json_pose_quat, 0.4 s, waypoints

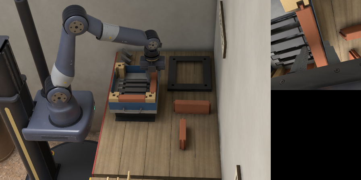R 474 131 175, 0 -1 -100, 100 1 0, 38. Base. Camera 642 -1259 1465, -13 71 -69, 99 11 -8
{"arm": {"position": [0.474, 0.131, 0.175], "rotation": [0.003, 0.703, 0.711, -0.001], "gripper": 0.038}, "base": [0.000, 0.000, 0.000]}

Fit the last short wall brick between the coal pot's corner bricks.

{"arm": {"position": [0.507, 0.075, 0.201], "rotation": [0.004, 0.706, 0.708, 0.003], "gripper": 0.046}}
